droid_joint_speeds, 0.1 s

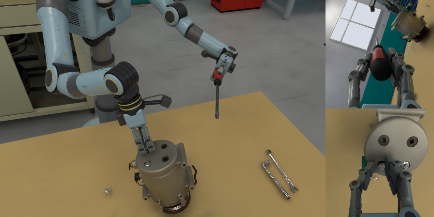R joints 39 37 80 37 -103 137, 567 -495 225, 27 2 -96, 59 -79 15, 22. L joints 55 -9 21 97 -78 -4, 639 -83 253, 11 -98 14, -22 -17 -96, 30. Torso joints 461. Camera 851 -938 824, -35 67 -65, 88 47 1

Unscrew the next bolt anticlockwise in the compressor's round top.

[-0.01, 0.01, -0.01, 0.01, 0.04, 0.18, 0.78, 0.02, 0.00, -0.05, 0.01, 0.00, -0.02, 0.99, 0.000]
